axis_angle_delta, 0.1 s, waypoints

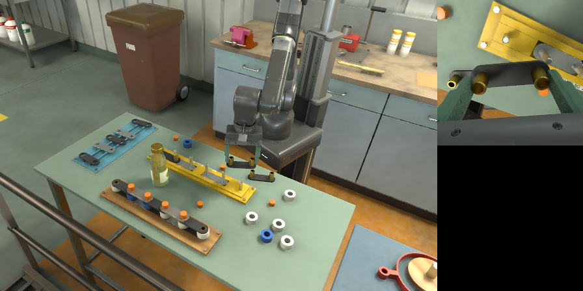R 394 144 987, -1 0 -100, 73 -68 -1, 86. Base. Camera 1015 736 1689, -52 -60 -61, -77 64 3

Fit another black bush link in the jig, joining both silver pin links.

position: 2.5 -4.4 0.0; rotation: -0.06 -0.05 -1.00 9.0; gripper: 7.6
base: 0.1 -0.1 0.0
